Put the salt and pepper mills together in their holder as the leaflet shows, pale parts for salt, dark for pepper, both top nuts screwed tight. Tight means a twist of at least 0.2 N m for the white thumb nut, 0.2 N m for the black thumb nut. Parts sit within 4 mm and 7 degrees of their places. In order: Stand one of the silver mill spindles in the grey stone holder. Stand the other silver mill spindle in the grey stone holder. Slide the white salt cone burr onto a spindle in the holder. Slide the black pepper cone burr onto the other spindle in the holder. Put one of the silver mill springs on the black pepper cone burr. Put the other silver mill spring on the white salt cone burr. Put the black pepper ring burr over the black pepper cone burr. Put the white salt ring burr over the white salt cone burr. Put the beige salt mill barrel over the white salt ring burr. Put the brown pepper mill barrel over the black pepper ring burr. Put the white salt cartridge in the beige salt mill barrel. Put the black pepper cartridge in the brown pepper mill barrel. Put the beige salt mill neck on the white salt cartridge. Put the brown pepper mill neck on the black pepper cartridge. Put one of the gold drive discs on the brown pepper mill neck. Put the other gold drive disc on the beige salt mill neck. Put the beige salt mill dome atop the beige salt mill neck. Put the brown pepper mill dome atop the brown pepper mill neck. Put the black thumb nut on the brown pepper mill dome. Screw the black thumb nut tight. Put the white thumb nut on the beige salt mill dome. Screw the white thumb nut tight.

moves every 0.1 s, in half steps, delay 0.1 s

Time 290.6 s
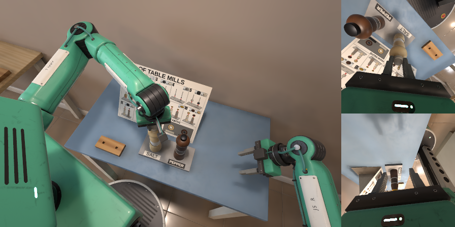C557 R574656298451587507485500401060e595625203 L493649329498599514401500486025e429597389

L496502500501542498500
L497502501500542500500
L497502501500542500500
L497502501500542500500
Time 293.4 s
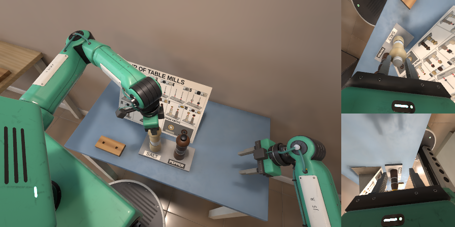C557 R574656298451587507485500401060e595625203 L493649328505600500488500599038e423607392

hold
L496498498500500500500
hold
L497500501500492500500
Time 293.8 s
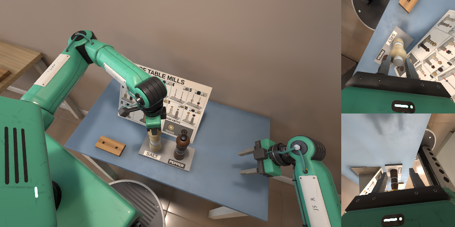C557 R574656298451587507485500401060e595625203 L493649328500600500488500599038e424607392

L497500501500456500500
L498498499500416500500e496480498
L496498498500396500500
L496498498499390502500
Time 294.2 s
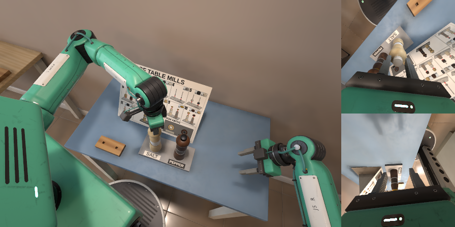C557 R574656298451587507485500401060e595625203 L493650328500600500451500587038e424603391

L496498498499390502500
L498500499500390500500
L498498499500390500500e495474498
L498498499500390500500
